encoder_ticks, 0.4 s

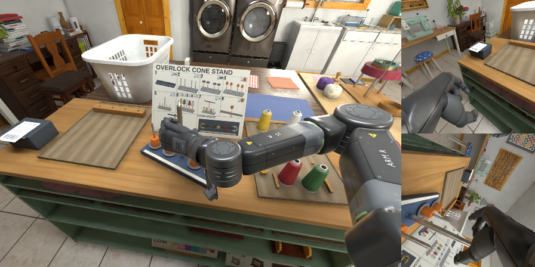R joints 92 50 -97 136 6 -68 11, 503 -126 1001, 89 -33 -31, 35 94 0, 60, tips 15 -2 125, 17 98 126, 5 47 96, -11 45 98, -25 50 98. L joints 76 91 -75 119 63 -47 78, 468 392 932, 24 -40 -88, -87 -50 0, 26, tips 15 -19 124, 15 -75 126, 7 -43 74, -10 -41 66, -21 -39 60. Torso joints 241. Base. Head -22 36. Camera 117 -31 1337, 69 -30 -66, -37 -93 3
3099,2618,947,3601,2116,1270,2168,60,15,-2,125,17,98,126,5,47,96,-11,45,98,-25,50,98,2908,3088,1199,3402,2766,1515,2936,26,15,-19,124,15,-75,126,7,-43,74,-10,-41,66,-21,-39,60,241,0,0,2048,1800,2461

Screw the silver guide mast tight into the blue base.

3099,2618,947,3601,2116,1270,2168,71,16,-12,124,15,106,124,6,44,74,-10,40,67,-20,38,61,2908,3088,1199,3402,2766,1515,2936,26,15,-19,124,15,-76,125,7,-44,73,-10,-41,66,-21,-39,60,241,0,0,2048,1800,2461
